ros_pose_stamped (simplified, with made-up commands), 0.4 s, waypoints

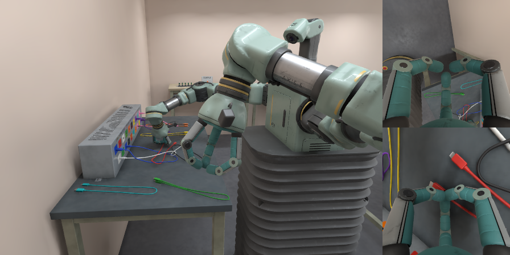R 561 -423 10, -15 -52 -84, 23 81 -54, 0, tips 0 -8 132, 6 0 133, -7 1 131. L 420 410 269, 36 13 -93, 87 32 38, 12, tips 0 14 132, 12 -7 132, -12 -7 133. Base. Camera 459 829 487, -4 -95 -30, -100 4 -2
right_pose: {position: {x: 0.5610, y: -0.4230, z: 0.0095}, orientation: {x: -0.130, y: -0.951, z: 0.278, w: 0.038}}
right_gripper: {position: 0.0000}
right_thumb: {thumb_x: 0.0000, thumb_y: -0.0078, thumb_z: 0.1320}
right_index: {index_x: 0.0065, index_y: 0.0003, index_z: 0.1327}
right_middle: {middle_x: -0.0070, middle_y: 0.0015, middle_z: 0.1312}
left_pose: {position: {x: 0.4199, y: 0.4098, z: 0.2688}, orientation: {x: 0.562, y: 0.805, z: 0.156, w: 0.112}}
left_gripper: {position: 0.0124}
left_thumb: {thumb_x: 0.0000, thumb_y: 0.0144, thumb_z: 0.1325}
left_index: {index_x: 0.0122, index_y: -0.0071, index_z: 0.1325}
left_middle: {middle_x: -0.0121, middle_y: -0.0073, middle_z: 0.1326}
base: {forward: 0.0000, left: 0.0000, turn_left: 0.000}

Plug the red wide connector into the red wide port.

right_pose: {position: {x: 0.5608, y: -0.4234, z: 0.0387}, orientation: {x: -0.131, y: -0.951, z: 0.278, w: 0.038}}
right_gripper: {position: 0.0179}
right_thumb: {thumb_x: 0.0000, thumb_y: 0.0102, thumb_z: 0.1170}
right_index: {index_x: -0.0205, index_y: -0.0114, index_z: 0.1050}
right_middle: {middle_x: 0.0170, middle_y: -0.0095, middle_z: 0.1082}
left_pose: {position: {x: 0.4201, y: 0.4097, z: 0.2686}, orientation: {x: 0.562, y: 0.805, z: 0.156, w: 0.112}}
left_gripper: {position: 0.0127}
left_thumb: {thumb_x: 0.0000, thumb_y: 0.0144, thumb_z: 0.1326}
left_index: {index_x: 0.0122, index_y: -0.0073, index_z: 0.1330}
left_middle: {middle_x: -0.0121, middle_y: -0.0075, middle_z: 0.1331}
base: {forward: 0.0001, left: 0.0000, turn_left: 0.000}
